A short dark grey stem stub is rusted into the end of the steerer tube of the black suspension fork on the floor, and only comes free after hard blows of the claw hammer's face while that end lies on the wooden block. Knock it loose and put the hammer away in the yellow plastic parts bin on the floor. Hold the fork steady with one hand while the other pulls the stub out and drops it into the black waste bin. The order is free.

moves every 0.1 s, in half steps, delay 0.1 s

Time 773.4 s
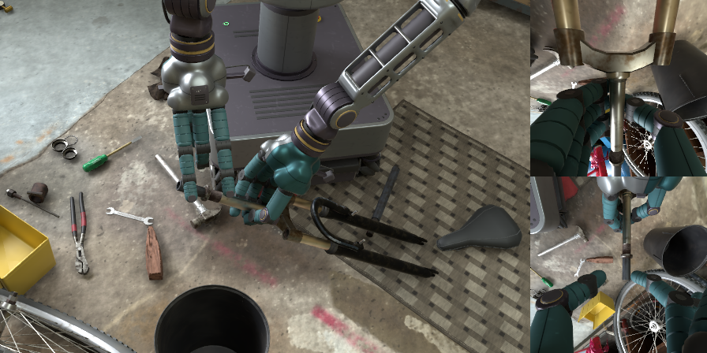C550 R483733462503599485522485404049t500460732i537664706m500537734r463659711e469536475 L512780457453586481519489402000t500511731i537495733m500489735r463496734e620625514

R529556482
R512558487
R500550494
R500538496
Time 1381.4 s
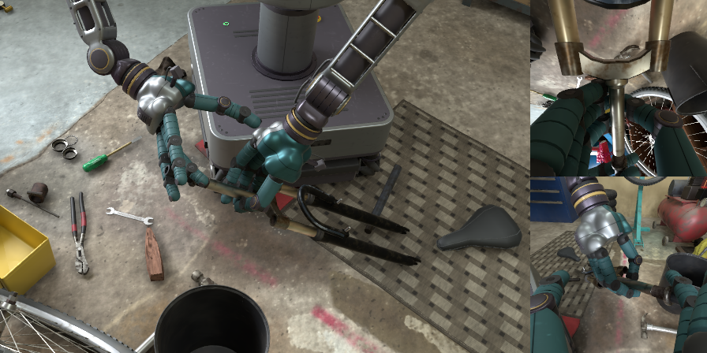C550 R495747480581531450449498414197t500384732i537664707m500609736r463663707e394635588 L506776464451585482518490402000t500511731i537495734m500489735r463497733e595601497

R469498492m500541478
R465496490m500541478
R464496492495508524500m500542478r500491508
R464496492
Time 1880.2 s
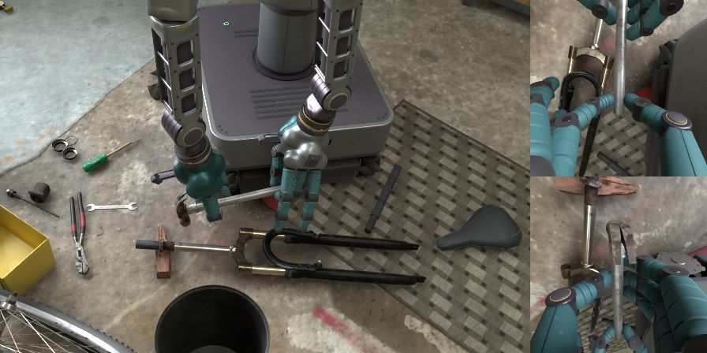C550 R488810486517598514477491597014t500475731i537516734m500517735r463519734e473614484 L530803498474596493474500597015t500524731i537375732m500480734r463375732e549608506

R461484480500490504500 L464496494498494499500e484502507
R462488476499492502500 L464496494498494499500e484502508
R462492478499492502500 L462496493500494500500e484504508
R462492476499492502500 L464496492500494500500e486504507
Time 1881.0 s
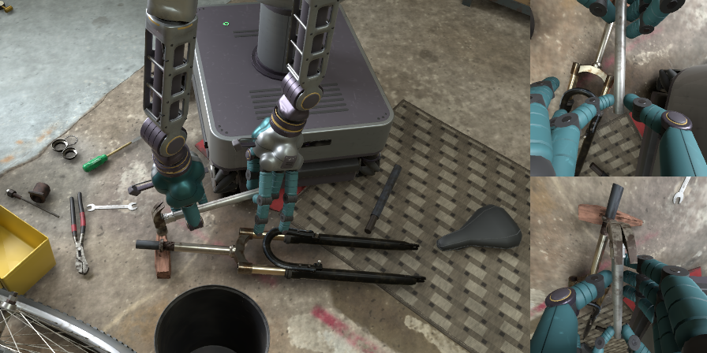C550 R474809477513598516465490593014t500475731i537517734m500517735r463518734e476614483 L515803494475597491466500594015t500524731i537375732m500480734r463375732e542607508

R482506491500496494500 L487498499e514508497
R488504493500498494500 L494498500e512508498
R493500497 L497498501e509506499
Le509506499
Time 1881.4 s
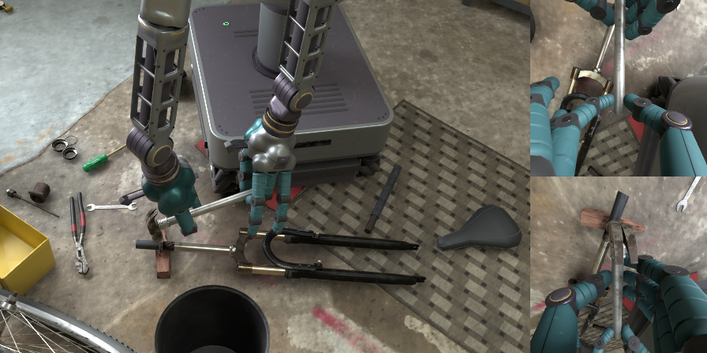C550 R470811476517597518462489592014t500475731i537517734m500517735r463518734e473620487 L511803493476597491463500593015t500524731i537375732m500480734r463375732e543608508

L503498503500500500500
hold
hold
R492492499 L497498501e509506499
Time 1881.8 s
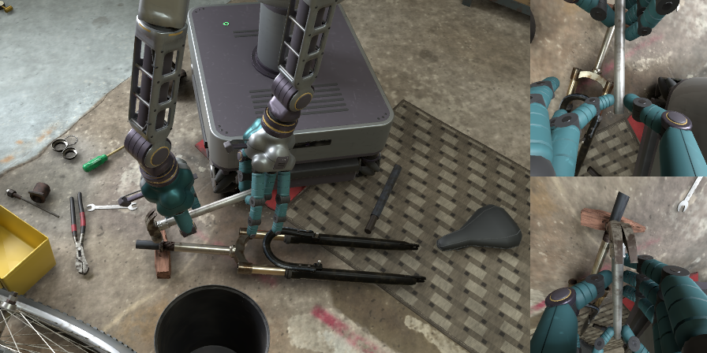C550 R470811475517597518462490592014t500475731i537517734m500517735r463518734e473620487 L511803493475596491463500593015t500524731i537375732m500480734r463375732e543608508

R486492498 L491498501e512508498
R480494496500500500500 L485498500e513508499
R478496495501500498500 L482496501e516508498
R480498496502500496500 L485496500e516508498
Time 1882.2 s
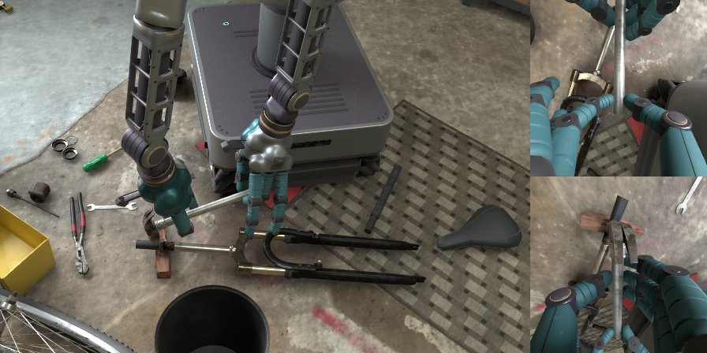C550 R468812475517597518462490592014t500475731i537517734m500517735r463518734e472621487 L509803493475596491463500593015t500524731i537375732m500480734r463375732e544609507

R486500498500500496500 L491498501e513508499
R494502500500500496500 Le512508498
R497502501500500496500
R500500500502500496500
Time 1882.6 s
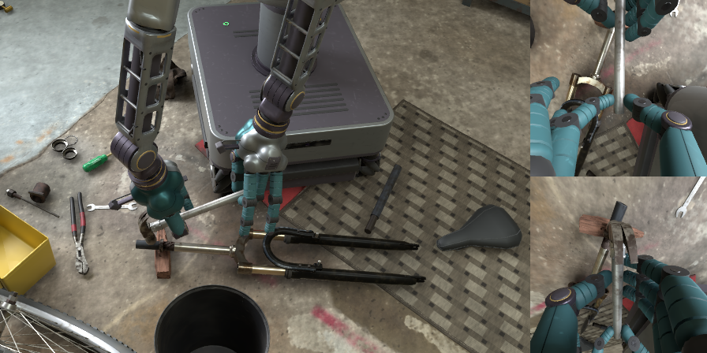C550 R466813475520596519461490592014t500475731i537517734m500517735r463518734e468624490 L506803492476597491463500593015t500524731i537375732m500480734r463375732e546609507

R498498499
Lt500482493m500527488
R498494499498500499500
hold
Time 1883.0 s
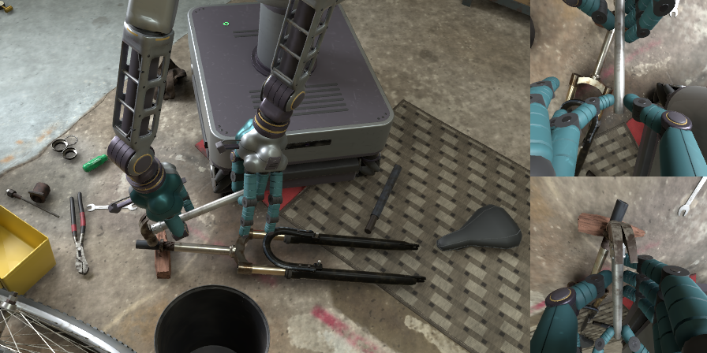C550 R466814475522595521461489591014t500475731i537517734m500517735r463518734e468627492 L506803492475596491463500593015t500524731i537375732m500480734r463375732e546609507

hold
hold
R500492500
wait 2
L504496502
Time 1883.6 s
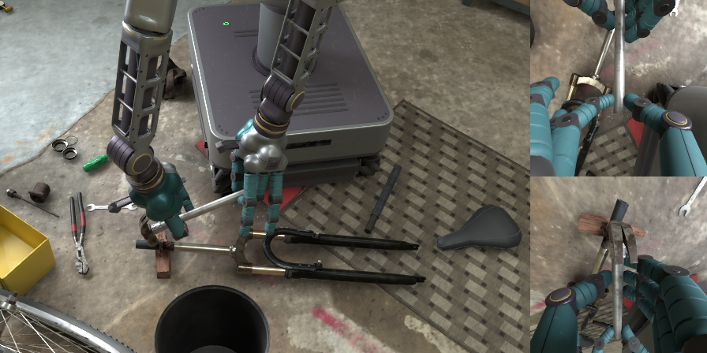C550 R466814475523595520461490592014t500475731i537517734m500517735r463518734e467627492 L506803492475596491463500593015t500524731i537375732m500480734r463375732e546609507

R500496500t500511496i500494498m500493498r500494498
Rt500502500i500499500m500499500r500499500
Rt500499500i500501500m500501500r500501500
Rt500498500i500502500m500501500r500502500
Rt500498499i500502499m500502499
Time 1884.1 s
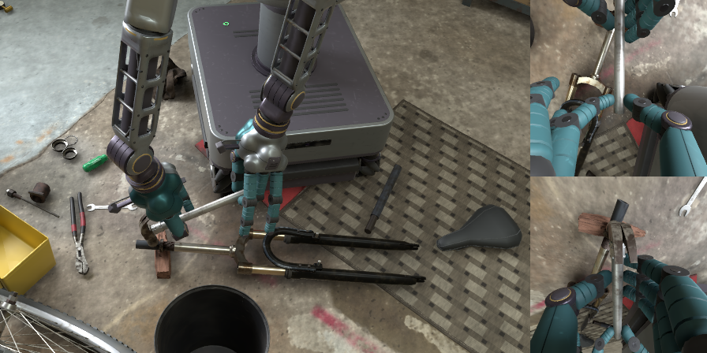C550 R466814475523595520461490592017t500473732i537518735m500519735r463520735e467627492 L506803492475596491463500593015t500524731i537375732m500480734r463375732e546609507

Rt500498499i500502499m500502499r500502499
Rt500492500i500510500m500510500r500509500
Rm500511500
Rt500495500m500508500
R501496503t500501500
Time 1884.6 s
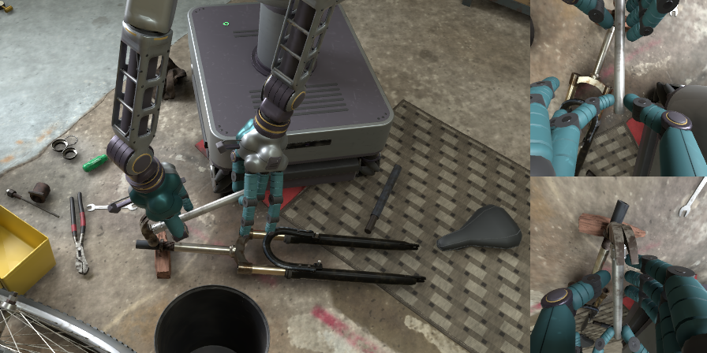C550 R466814474523595520461490592031t500467732i537526734m500527735r463527735e467627492 L506803493476597491463500593015t500524731i537375732m500480734r463375732e546609507

Rt500502500
Ri500501500
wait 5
R501496503
hold
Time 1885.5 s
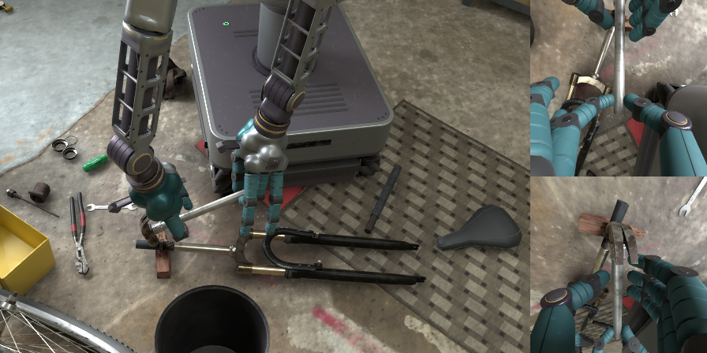C550 R466814475523595520461490592034t500468732i537530735m500530735r463529735e467627492 L506803493476597491463500593015t500524731i537375732m500480734r463375732e546609507

hold
R500496500
hold
R501496503496502500500
R502498505485504500500
R503496508478506502500
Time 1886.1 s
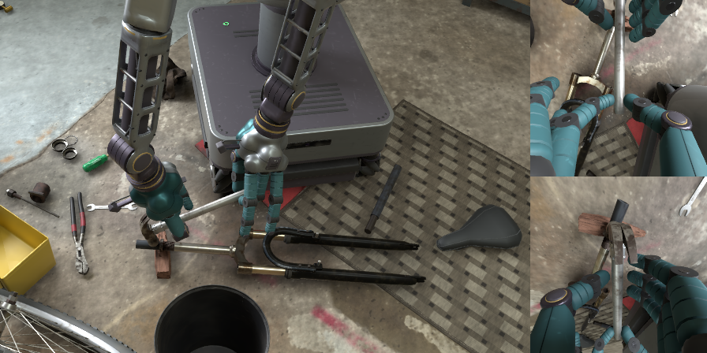C550 R466815475523596518462492592034t500468732i537530735m500530735r463529735e467627492 L506803493476597491463500593015t500524731i537375732m500480734r463375732e546609507

hold
R502492501494502500500
hold
Rt500504500i500496500m500495500r500495500
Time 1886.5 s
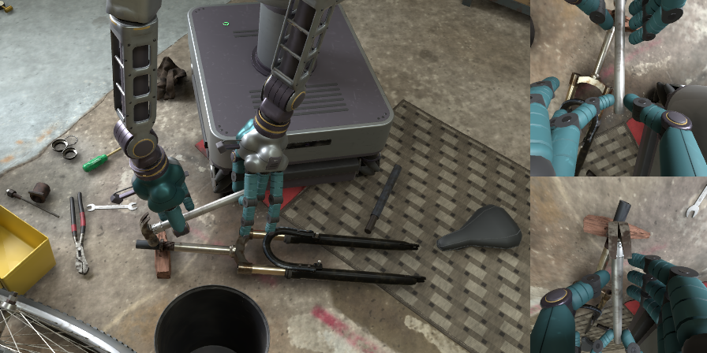C550 R466815475522597508464500593034t500468732i537530735m500530735r463529735e459621491 L507803493476597491463500593015t500524731i537375732m500480734r463375732e546609507

Ri500495500r500494500
Rt500505500i500495500m500495500
Rt500504500i500495500m500495500r500494500
Rt500504500i500495500m500495500r500494500
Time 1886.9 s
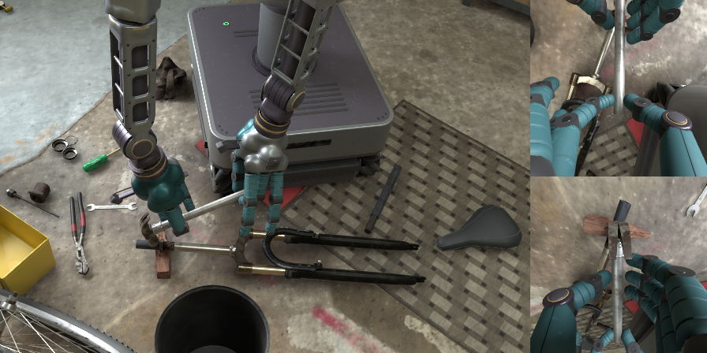C550 R466815475523597509464500593025t500472732i537525735m500525735r463524735e458621491 L507803493476597491463500593015t500524731i537375732m500480734r463375732e546609507

Rt500504500i500495500m500495500r500494500
Rt500499500i500495500m500495500r500494500
Rt500499500i500495500m500495500r500499500
Ri500495500m500495500
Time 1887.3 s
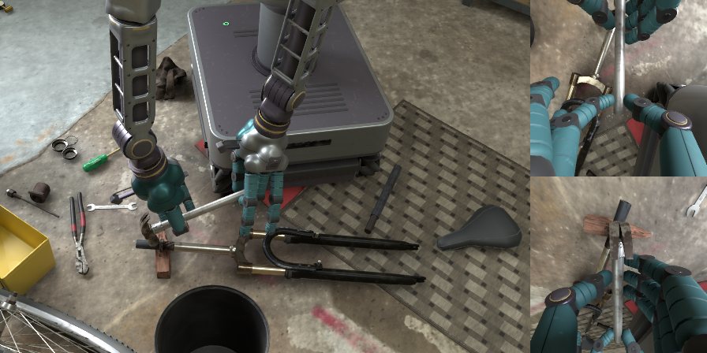C550 R466814475523597509464500593018t500473732i537520735m500519735r463519735e458621491 L507803493476597491463500593015t500524731i537375732m500480734r463375732e546609507

Ri500495500m500499500r500500499
Rt500506498i500498499m500497499r500495498 Lt500483493m500528487
Rt500513495i500495497m500494497r500492497
Rt500520492i500492496m500490496r500489496
Ri500491496m500490496r500489496
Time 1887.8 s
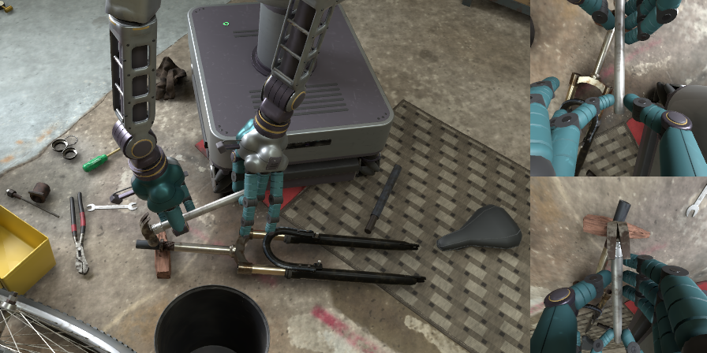C550 R466815475523597509464500593015t500474732i537517735m500517735r463517734e458621491 L507803492476597491463500593015t500524731i537375732m500480734r463375732e546609507

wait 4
R498492499
hold
hold
hold
R498488499498500504500
R496480498499500508500
